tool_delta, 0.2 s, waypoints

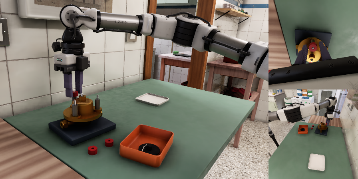R -180 208 640, 0 100 0, 42 0 91, 35. Base. Camera 1183, 2 29 96, 100 -5 0

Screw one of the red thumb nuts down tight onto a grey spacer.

R500500500500500440500
